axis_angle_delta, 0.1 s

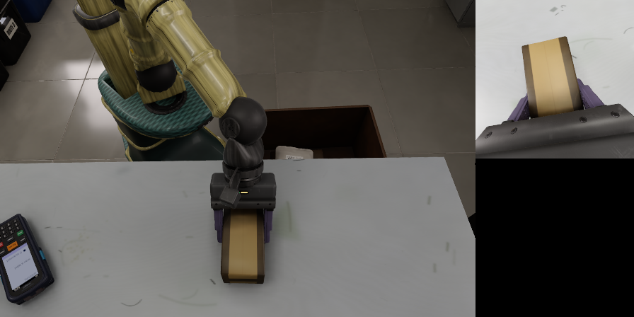R 600 -172 807, 36 -40 -84, -70 -71 4, 75. Camera 765 -298 1395, -42 34 -84, 69 72 -6

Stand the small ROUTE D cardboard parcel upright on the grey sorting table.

position: 0.0 0.0 -0.5; gripper: 6.5
